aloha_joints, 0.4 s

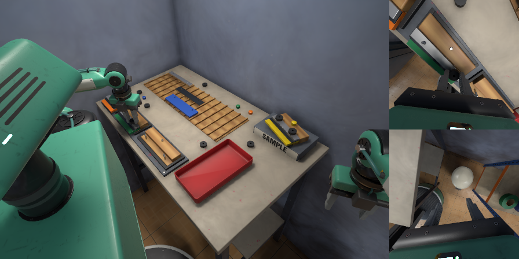R joints 108 34 -105 96 -76 85 15, 604 -151 120, 0 -1 -100, 70 -71 0, 61. L joints 88 128 -86 141 92 -90 67, 207 510 59, 0 0 -100, 80 -60 0, 25. Torso joints 551. Base. Camera 216 -269 652, 23 69 -68, 92 -39 -9
[1.529, 2.231, -1.510, 2.469, 1.611, -1.566, 1.166, 0.23, 1.889, 0.593, -1.825, 1.673, -1.321, 1.481, 0.261, 0.55, 0.551, 0.000, 0.000, 0.000]

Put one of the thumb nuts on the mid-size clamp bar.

[1.542, 2.232, -1.527, 2.469, 1.600, -1.568, 0.218, 0.18, 1.888, 0.592, -1.825, 1.673, -1.321, 1.480, 0.261, 0.55, 0.552, 0.000, 0.000, 0.000]
